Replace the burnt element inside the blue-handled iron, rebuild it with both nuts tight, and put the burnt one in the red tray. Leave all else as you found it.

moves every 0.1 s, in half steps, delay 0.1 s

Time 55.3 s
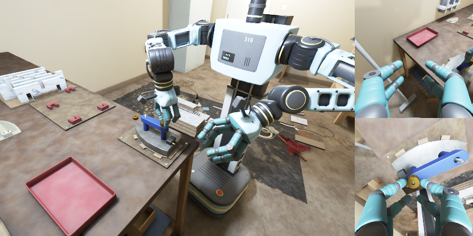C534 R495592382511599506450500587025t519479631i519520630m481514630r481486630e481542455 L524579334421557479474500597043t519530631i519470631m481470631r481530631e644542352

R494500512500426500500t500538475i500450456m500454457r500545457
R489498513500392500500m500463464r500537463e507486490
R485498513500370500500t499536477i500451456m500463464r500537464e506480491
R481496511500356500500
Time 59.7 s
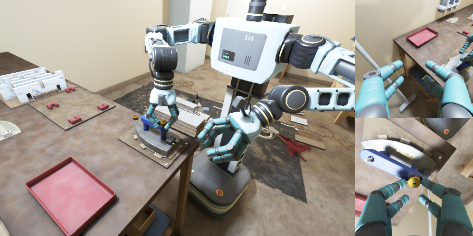C534 R490592375498599488598500480028t518478630i519523630m481519629r481481630e479537458 L524579334421557479474500597043t519530631i519470631m481470631r481530631e644541352

R483498514500640500500i500501501m500504501e505494494
R486498518500640500500r500497501
R490498520500638500500r500498500
R494498522500638500500
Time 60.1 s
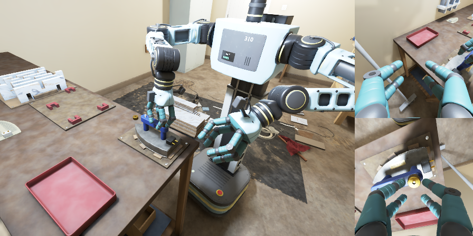C534 R487592378490599494551500414031t518476631i519524631m481523631r481477631e480536457 L524579334421557479474500597043t519530631i519470631m481470631r481530631e644542352

R499500523500638500500
R502500523500638500500e509500489
R505500521500638500500
R508498521498638501500
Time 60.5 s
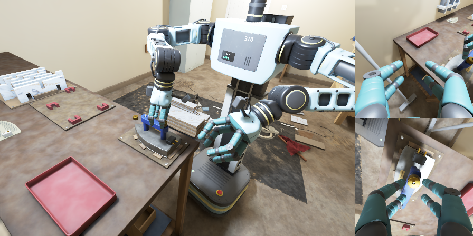C534 R487592381489599504472500404032t518476631i519524631m481523631r481476631e481537455 L524579334421557479474500597043t519530631i519470631m481470631r481530631e644542352

R513498518498638501500
R516498516500638500500
R518498512500638500500e507508490
R519500509500638500500e504504495
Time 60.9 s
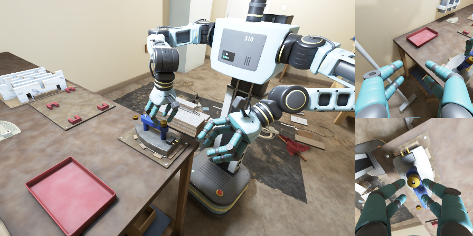C534 R489592384495599511411500455032t518476631i519524631m481523631r481476631e482538454 L524579334421557479474500597043t519530631i519470631m481470631r481530631e644541352

R519500506500638500500
R518500502500638500500
R518498497500638500500
R517498493500640500500
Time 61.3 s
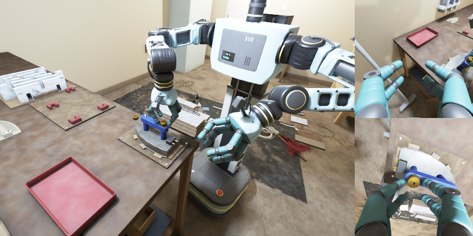C534 R493592384504599511406500535032t518476631i519524631m481523631r481476631e482539454 L524579334421557479474500597043t519530631i519470631m481470631r481530631e644542352

R515498490500632500500e498506504
R510500493500594500500
hold
hold
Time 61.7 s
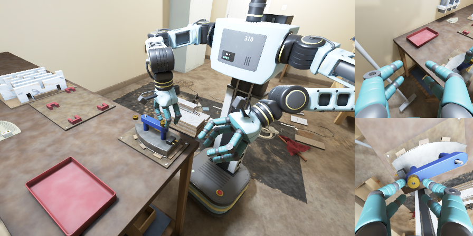C534 R495592382510599506451500587032t518476631i519524631m481523631r481476631e481541455 L524579334421557479474500597043t519530631i519470631m481470631r481530631e644541352

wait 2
Rt500505500i500494500m500496501r500505500
R501498502500498500500
R502498503500496500500t500505500i500494500m500496500r500505500
R501498504500488500500t500504499i500494498m500494498r500505499
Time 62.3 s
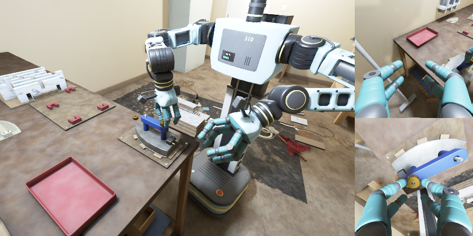C534 R495592382511599506453500588025t518480631i519520631m481521631r481479631e481541455 L524579334421557479474500597043t519530631i519470631m481470631r481530631e644541352

R496498508500462500500t500517492i500473487m500474487r500525488
R494498512500430500500t500529484i500458472m500460474r500540474
R489498513500398500500t500529483i500458470m500465475r500535474
R485496513500378500500t500527486i500460474m500475484r500525483
